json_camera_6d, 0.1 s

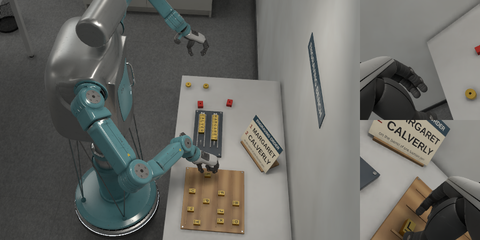R 118 213 1903, 4 64 77, 100 4 -8, 20, tips 15 23 124, 15 72 126, 7 44 74. L 82 -320 2172, 0 64 77, -99 13 -10, 35, tips 15 -22 124, 24 -72 125, 6 -72 125. Base. Camera 2446, 0 -64 -77
{"right": {"position": [0.118, 0.213, 1.903], "rotation": [0.079, -0.767, 0.636, 0.996, 0.036, -0.080], "gripper": 0.020, "thumb": [0.015, 0.023, 0.124], "index": [0.015, 0.072, 0.126], "middle": [0.007, 0.044, 0.074]}, "left": {"position": [0.082, -0.320, 2.172], "rotation": [0.165, 0.755, -0.635, -0.986, 0.128, -0.103], "gripper": 0.035, "thumb": [0.015, -0.022, 0.124], "index": [0.024, -0.072, 0.125], "middle": [0.006, -0.072, 0.125]}, "base": [0.000, 0.000, 0.000]}

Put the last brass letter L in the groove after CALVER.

{"right": {"position": [0.118, 0.217, 1.903], "rotation": [0.080, -0.766, 0.638, 0.996, 0.037, -0.081], "gripper": 0.020, "thumb": [0.015, 0.023, 0.124], "index": [0.015, 0.072, 0.126], "middle": [0.007, 0.044, 0.074]}, "left": {"position": [0.082, -0.320, 2.172], "rotation": [0.165, 0.755, -0.635, -0.986, 0.128, -0.103], "gripper": 0.036, "thumb": [0.015, -0.022, 0.124], "index": [0.023, -0.072, 0.125], "middle": [0.006, -0.073, 0.125]}, "base": [0.000, 0.000, 0.000]}
